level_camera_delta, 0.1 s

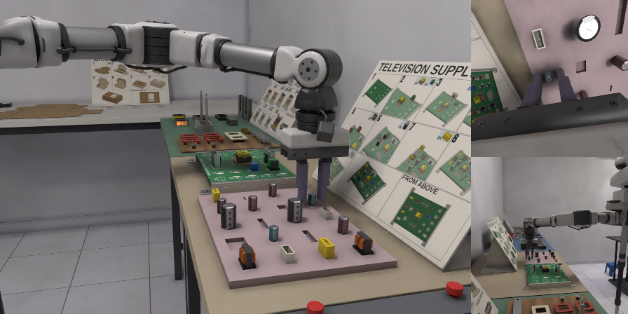R 139 247 680, 0 100 0, -98 0 -22, 27. Base. Camera 279, 0 25 97, 100 0 0

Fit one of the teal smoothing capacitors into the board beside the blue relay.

R500500500500500500473 B500500500
